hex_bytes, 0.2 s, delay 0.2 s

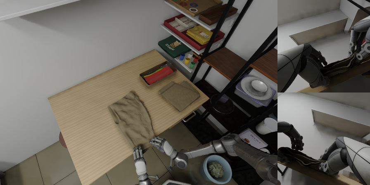R 113 1059 292, -77 44 47, -27 -88 38, 0, tips 16 39 135, 26 54 136, 7 56 136, -11 52 132. L 19 1063 238, -18 35 92, 22 92 -31, 32, tips 14 -25 134, 25 -75 135, 6 -73 135, -12 -73 131. Base. Camera 1087, 1 83 56, 100 -2 0

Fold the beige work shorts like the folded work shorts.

800800800800800800FFF8008008008008008008008008008008008008038067F3800800800CF18047E4801800821800800829800800829800800800800
